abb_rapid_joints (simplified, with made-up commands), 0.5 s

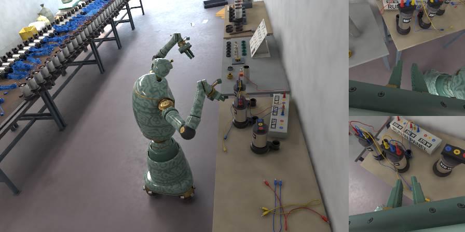R joints 106 83 -50 123 134 -109 59, 448 -348 386, 61 21 -76, 33 -94 0, 19. L joints 85 79 -32 107 155 -109 15, 450 338 388, 37 -59 -72, -84 -54 1, 19. Torso joints 245. Base. Camera -33 -1740 1428, 9 79 -61, 96 -23 -17
T_ROB_R: MoveAbsJ [106.2,82.5,-50.0,122.7,134.3,-108.9,59.2], v10, fine, tool0;
T_ROB_R: g_MoveTo 18.8;
T_ROB_L: MoveAbsJ [85.1,79.0,-31.6,107.1,154.7,-109.4,15.4], v10, fine, tool0;
T_ROB_L: g_MoveTo 19.4;
Set_torso [244.9];
Set_base [0.0,0.0,0.0];

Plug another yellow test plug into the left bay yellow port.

T_ROB_R: MoveAbsJ [106.1,82.5,-50.0,122.6,134.3,-108.9,59.1], v80, fine, tool0;
T_ROB_L: MoveAbsJ [85.2,78.9,-31.6,107.1,154.7,-109.5,15.5], v150, fine, tool0;
Set_base [24.0,19.9,-6.6];
